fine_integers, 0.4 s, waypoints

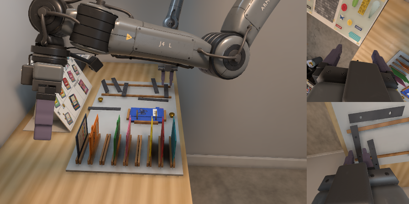R 4 -380 885, 0 0 -100, 90 -45 0, 29. L 635 266 1177, 25 28 -93, -12 -94 -31, 94. Base. Camera 657 779 1496, -39 -78 -48, -90 43 4
408,-38014,88490,-26691,-16529,51,2871,63477,26590,117693,-28128,2215,-3313,9400,0,0,0

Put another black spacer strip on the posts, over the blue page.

426,-38048,84793,-26730,-16545,-56,2871,63472,26594,117692,-28129,2215,-3317,9400,0,23,-2
